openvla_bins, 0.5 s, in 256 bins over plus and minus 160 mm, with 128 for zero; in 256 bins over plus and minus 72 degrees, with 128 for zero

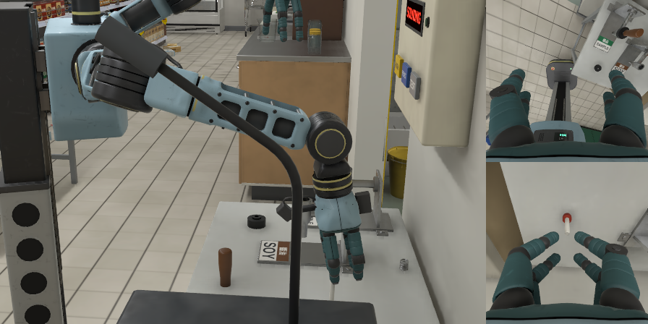R 162 169 979, 17 93 31, 0 -32 95, 20, tips 19 -18 131, 19 18 131, -19 18 131, -19 -18 131. L 89 -297 1401, 0 95 32, 26 31 -91, 112, tips 19 66 131, 19 -66 131, -19 -66 131, -19 66 131. Base. Camera 548, 0 -95 -32

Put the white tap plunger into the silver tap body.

128 134 130 128 128 128 45 128 127 129 128 130 129 128 130 129 128 126 129 128 128 128 128 128 128 255 128 128 128 128 128 128 128 128 128 128 128 128 128 128 128
